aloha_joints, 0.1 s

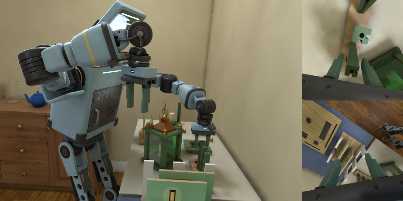R joints 126 57 -92 84 101 -109 140, 476 -399 445, 1 -1 -100, -93 36 -1, 56. L joints 95 1 -101 39 -85 78 -29, 603 67 149, 0 0 -100, -93 -38 0, 41. Torso joints 502. Base. Camera 774 -974 622, -39 89 -24, 91 41 5
[1.658, 0.022, -1.768, 0.688, -1.485, 1.358, -0.513, 0.37, 2.194, 0.989, -1.614, 1.472, 1.770, -1.897, 2.450, 0.51, 0.502, 0.000, 0.000, 0.000]

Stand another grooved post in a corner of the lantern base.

[1.645, 0.017, -1.772, 0.676, -1.490, 1.345, -0.518, 0.37, 2.193, 0.989, -1.614, 1.472, 1.770, -1.897, 2.450, 0.51, 0.502, 0.000, 0.000, 0.000]
